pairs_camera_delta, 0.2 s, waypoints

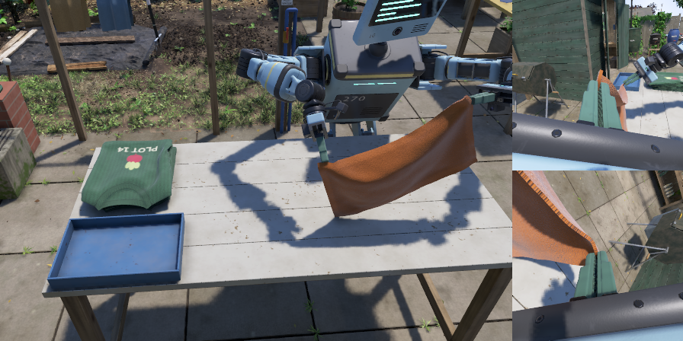R 197 -35 1211, 17 95 -25, -23 -21 -95, 3. L 599 -194 1155, -90 22 -37, -42 -29 86, 3. Base. Camera 1798, 0 -78 -63

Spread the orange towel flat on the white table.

R: position x=-11 y=-12 z=-5 rotation rx=+2.0 ry=-2.8 rz=+3.5 grip=-1 | L: position x=-1 y=+11 z=+8 rotation rx=+2.5 ry=+4.8 rz=-1.2 grip=-2 | base forward=+0 left=+0 turn_left=+0.0
